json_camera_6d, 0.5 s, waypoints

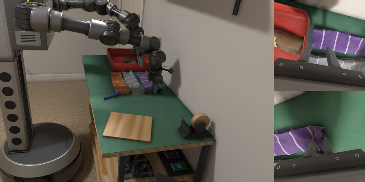R 104 -6 1375, -3 82 58, 24 57 -79, 19. L 25 -188 1567, 13 89 44, 24 40 -88, 42. Base. Camera 608, 8 -89 -44
{"right": {"position": [0.104, -0.006, 1.375], "rotation": [0.971, -0.113, 0.211, 0.237, 0.567, -0.789], "gripper": 0.019}, "left": {"position": [0.025, -0.188, 1.567], "rotation": [0.963, -0.223, 0.155, 0.236, 0.404, -0.884], "gripper": 0.042}, "base": [0.000, 0.000, 0.000]}

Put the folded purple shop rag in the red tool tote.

{"right": {"position": [0.103, -0.007, 1.381], "rotation": [0.970, -0.114, 0.215, 0.239, 0.608, -0.757], "gripper": 0.012}, "left": {"position": [0.026, -0.188, 1.567], "rotation": [0.963, -0.222, 0.155, 0.236, 0.404, -0.884], "gripper": 0.042}, "base": [0.000, 0.000, 0.000]}
